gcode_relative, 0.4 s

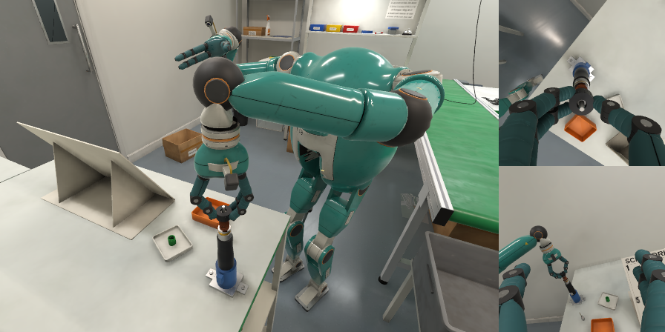R 460 -154 456, 77 62 -12, 57 -77 -29, 126, tips 0 -75 146, 12 74 147, -12 74 147. L 607 198 233, 1 0 -100, 93 -37 1, 21, tips 0 21 145, 12 -16 146, -12 -18 146. Base. Camera 772 503 551, -50 -68 -53, -82 58 2

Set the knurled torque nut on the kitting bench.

T2 G91 G1 X0.4 Y-0.2 Z0.1 A0.0 B0.2 C46.3 S5.6
